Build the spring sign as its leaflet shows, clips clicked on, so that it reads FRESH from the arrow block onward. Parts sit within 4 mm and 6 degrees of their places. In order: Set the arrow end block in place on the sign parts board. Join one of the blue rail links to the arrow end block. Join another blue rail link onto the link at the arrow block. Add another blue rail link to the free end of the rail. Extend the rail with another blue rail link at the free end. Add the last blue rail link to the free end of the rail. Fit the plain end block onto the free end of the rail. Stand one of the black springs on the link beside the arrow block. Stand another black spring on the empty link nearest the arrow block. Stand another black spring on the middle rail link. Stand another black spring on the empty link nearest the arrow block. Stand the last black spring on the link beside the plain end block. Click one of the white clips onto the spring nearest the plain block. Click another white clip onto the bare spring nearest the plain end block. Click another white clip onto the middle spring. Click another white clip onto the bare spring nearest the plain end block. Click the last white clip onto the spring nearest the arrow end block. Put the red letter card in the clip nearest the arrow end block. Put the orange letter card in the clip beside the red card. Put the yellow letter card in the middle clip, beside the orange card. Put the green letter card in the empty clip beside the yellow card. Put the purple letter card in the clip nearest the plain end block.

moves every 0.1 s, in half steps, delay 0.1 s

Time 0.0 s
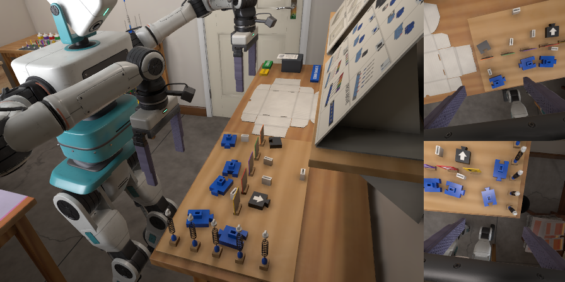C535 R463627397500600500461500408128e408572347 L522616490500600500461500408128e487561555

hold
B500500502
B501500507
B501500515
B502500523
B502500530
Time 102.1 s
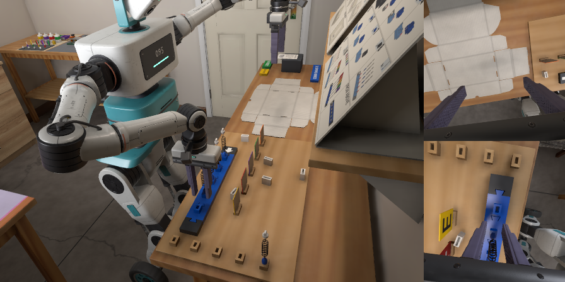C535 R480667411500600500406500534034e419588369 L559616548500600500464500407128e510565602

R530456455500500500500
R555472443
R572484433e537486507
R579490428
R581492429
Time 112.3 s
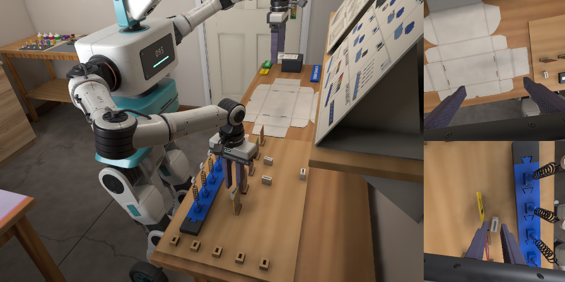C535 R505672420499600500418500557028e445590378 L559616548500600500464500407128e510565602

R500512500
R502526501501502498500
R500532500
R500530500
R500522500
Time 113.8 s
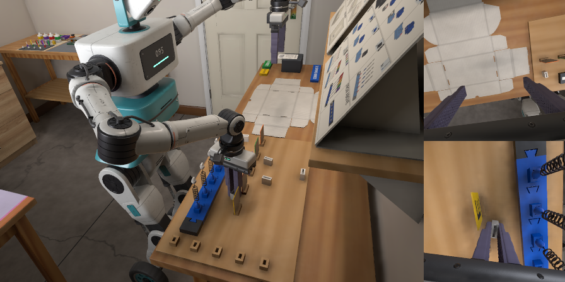C535 R505679420500600499419501558013e446593378 L559616548500600500464500407128e510565602

hold
R500482500
R500460500500498500500
R495434497500492500500
R488414493502488501500e481458489 Le500500500
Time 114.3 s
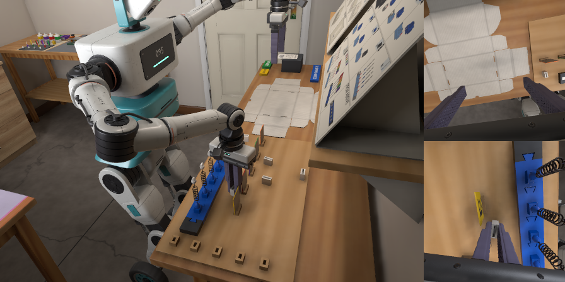C535 R505671420501600499417501556013e444590377 L559616548500600500464500407128e510565602

R478404486502486501500e469452485
R465404476499486502500
R452414466499486502500
R440424460499486502500
R429438451501486503500
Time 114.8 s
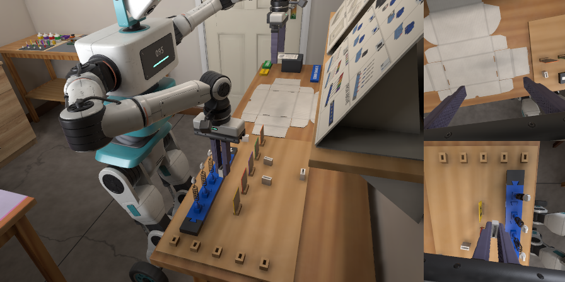C535 R494646412501600500410501544013e430579372 L559616548500600500464500407128e510565603

R422452447501486503500
R427468450499488502500
R436484455499490502500
R458504469501492503500
R478520483499494502500
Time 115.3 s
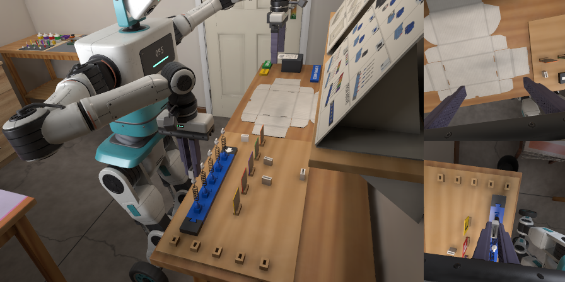C535 R477639400501600500406501534013e409581368 L559616548500600500464500407128e510565603

R492518493
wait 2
R500500500
R501500503
R503502511
R506504522
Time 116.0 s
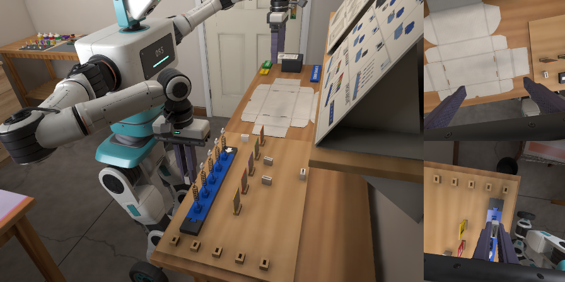C535 R476641400500600499406501533013e408581368 L559616548500600500464500407128e510565602

R508506523
R507506520
R503508511
R501508503
R500512500
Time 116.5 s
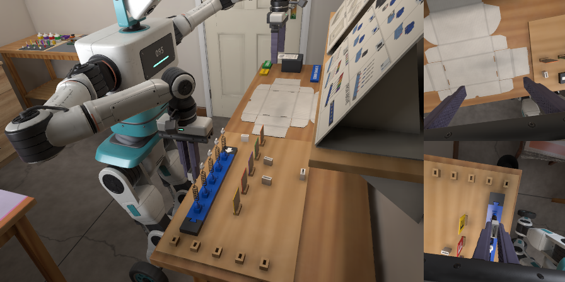C535 R477643404500600499406501533013e411581368 L559616548500600500464500407128e510565602

R500514500
R500512500
R500508500
hold
hold
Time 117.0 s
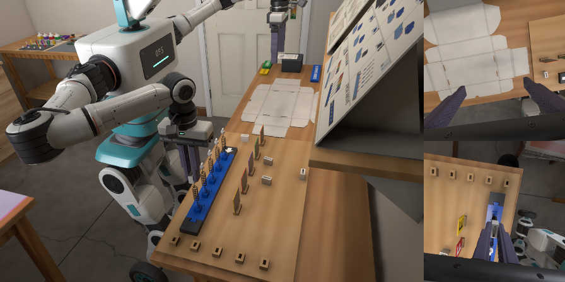C535 R477645404501600499406501533013e411582368 L559616548500600500464500407128e510565602

R500512500
R500520500
R498526499e503500502
R498532499501502503500
R498532499
R497530498
R497518498
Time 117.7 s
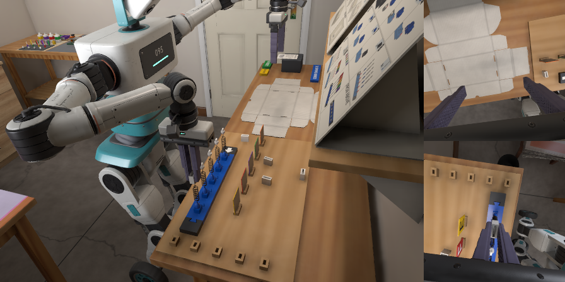C535 R478646404501600499406501534013e412581368 L559616548500600500464500407128e510565603

R497506498
R497504498
hold
hold
hold
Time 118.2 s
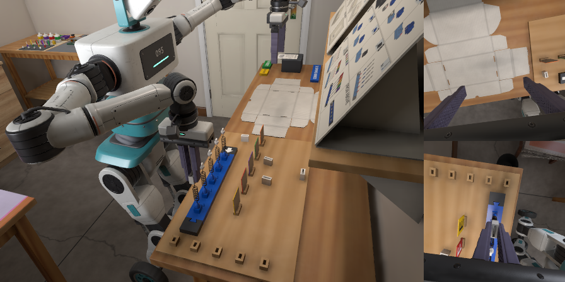C535 R477646404500600500406500534013e411581368 L559616548500600500464500407128e510565603

R500504500500498500515
hold
R497504501499500502500
hold
R500500500500500500500
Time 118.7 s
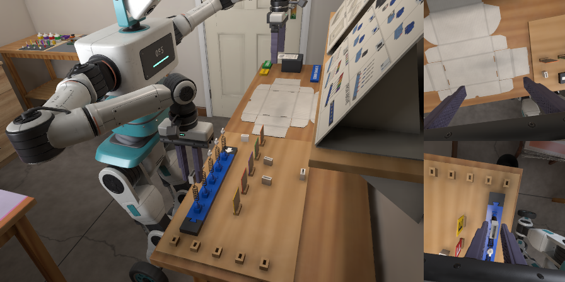C535 R477646404500600499406500533028e412582368 L559616548500600500464500407128e510565602

hold
hold
R502484501500496500500
R505466503500492500500
R516452513500484500500
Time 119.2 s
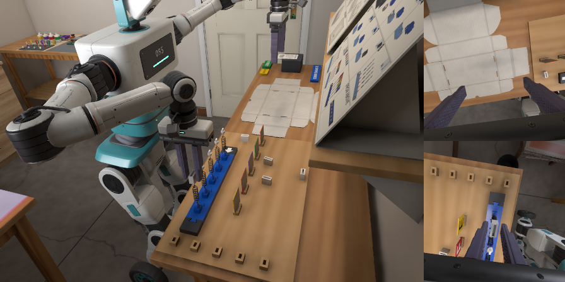C535 R478642405500600499405500531028e412580368 L559616548500600500464500407128e510565602

R528450525500474500500
R546466542500470500500
R561488555500468500500e583480519
R569508561500464500500e589486525
R571520562500464500500e590492532
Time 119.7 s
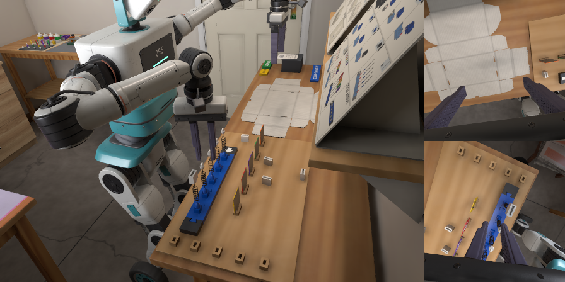C535 R491636417500600499400500501028e431575373 L559616548500600500464500407128e510565602

R569530561500464500500
R568534559501464498500
R568536559501464498500
R567536560501464498500
R567536560501462498500
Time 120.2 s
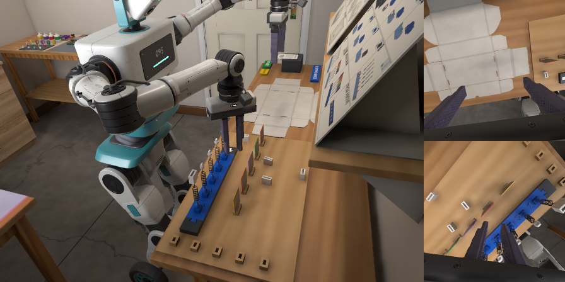C535 R510645434499600499406499467028e454578385 L559615548500600500464500407128e510565602

R568538559501462498500
R568538559501464498500
R568538559501464498500
R565544557501464498500
R560552552501464498500
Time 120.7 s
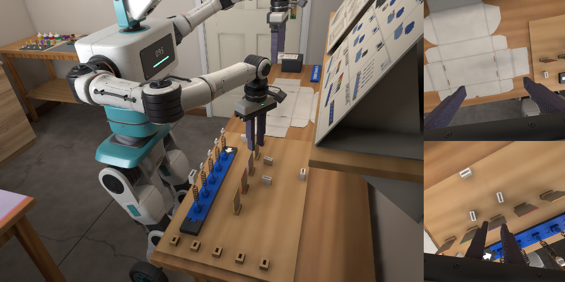C535 R528656451499600500423499436028e471584402 L559616548500600500464500407128e510565602

R552562543501466498500
R540566531499468497500
R524554518499476497500
R510540506499484497500
R503520502501492498500
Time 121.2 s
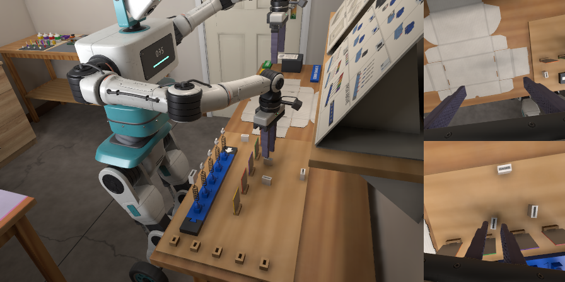C535 R537671459500600500443500418028e478593414 L559616548500600500464500407128e510565602

R500506500
hold
hold
R500512500
R500526500
R498534499
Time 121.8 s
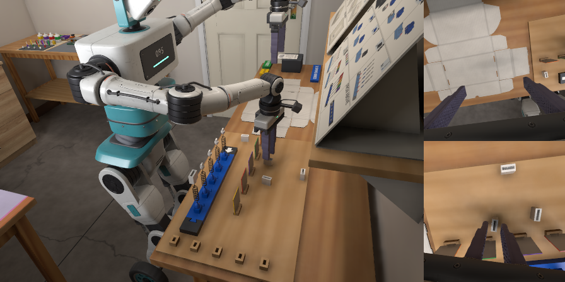C535 R537673459500600500444500417028e478595415 L559616548500600500464500407128e510565602

R498532499
R500522500
R502510501
R500504500
hold
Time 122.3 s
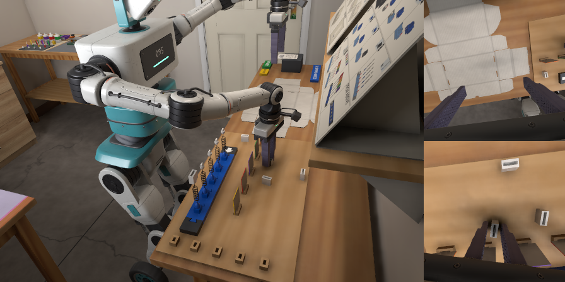C535 R537679459500600500444500417028e478597415 L559616548500600500464500407128e510565602

R500500500498500499472
R500500500
R500500500500500500500
hold
hold
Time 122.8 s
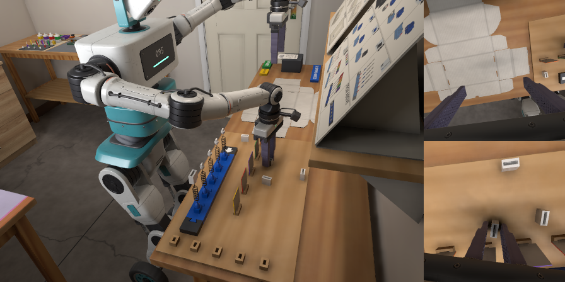C535 R537680459500600500444500417014e478597415 L559616548500600500464500407128e510565602

hold
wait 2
R500484500500504500500
R498464499500508500500
R494444494500516500500
R487430490500528500500
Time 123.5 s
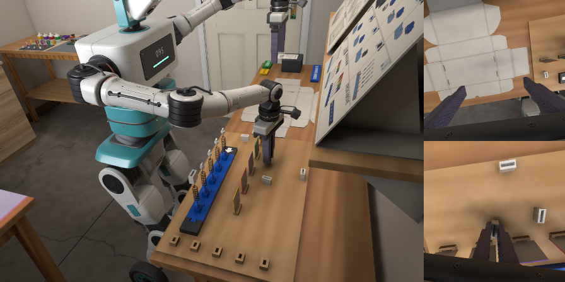C535 R537674458501600500440500420013e477594413 L559616548500600500464500407128e510565602

R478424483500534500500
R466424474501534503500e479452461 Le499500502
R455432466501536503500
R448442462499536502500
R442450456499536502500
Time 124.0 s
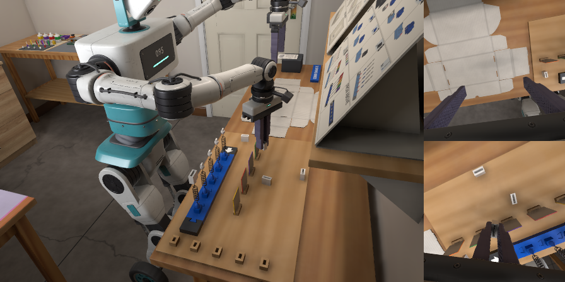C535 R528654451501600499417500444013e470582401 L559616548500600500464500407128e510565603

R440456452502536501500
R436464450502536501500
R433470449501536503500
R433474449499536502500
R433478449499536502500
